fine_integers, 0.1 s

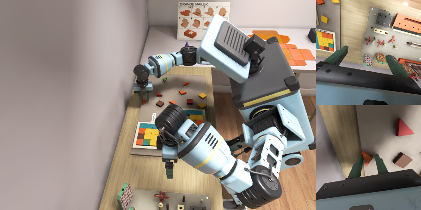R 658 -159 838, 0 0 -100, -99 -17 0, 36. L 451 435 1124, 0 0 -100, 0 100 0, 110. Base. Camera 418 873 1831, 11 -70 -70, -99 -11 -4
65827,-15903,83824,-23999,20231,-48,3630,45069,43486,112387,16,-31412,5,11000,0,0,0

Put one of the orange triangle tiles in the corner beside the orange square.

65820,-15891,83829,-23999,20232,-49,1630,45069,43487,112385,15,-31412,5,11000,0,0,0
